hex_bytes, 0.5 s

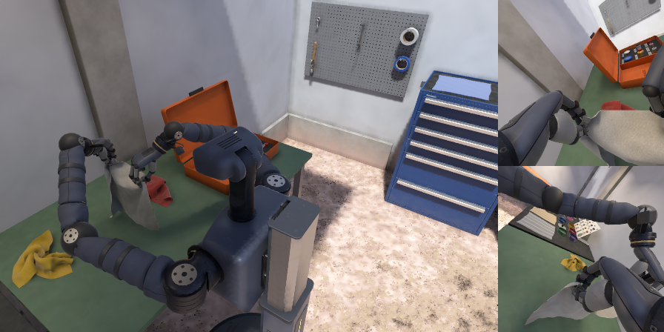R -381 744 938, -21 97 -14, -81 -25 -53, 0, tips 16 41 122, 23 55 124, 6 54 124, -10 43 56, -22 42 51. L -519 713 1031, 9 97 23, -2 23 -97, 2, tips 15 -39 124, 23 -56 125, 6 -55 125, -11 -43 56, -22 -42 51. Base. Camera 1803, 0 58 82, 100 -1 0

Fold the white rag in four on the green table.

88A8BC9B081E8037DAFFC80080080080080080080080080080080080080080080074C9649198307CBABEFFF800800800800800800800800800800800800800800800800800800
